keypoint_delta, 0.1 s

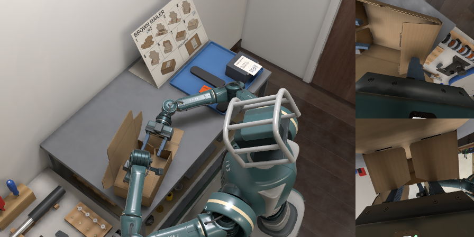R -84 1588 1009, -35 25 -90, 93 1 -36, 59. L -149 1539 855, -20 96 17, -38 9 -92, 0. Base. Camera 1666, 1 80 60, 100 -2 0

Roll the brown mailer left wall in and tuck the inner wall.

R500507500496502502504501499 L500509497473499457504497530 B500500500
